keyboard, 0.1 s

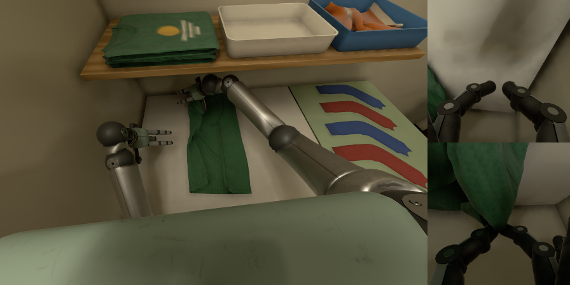R -108 550 631, -41 71 57, -88 -14 -46, 0, tips 0 -9 145, 23 89 140, 0 7 147, -23 77 145. L -292 560 348, -1 89 47, -99 4 -10, 7, tips 0 13 145, 23 -101 130, 0 -11 146, -23 -99 132. Base. Head -6 59. Camera 1412, 0 86 52, 100 0 0

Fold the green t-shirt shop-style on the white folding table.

R> a8 f1 s1
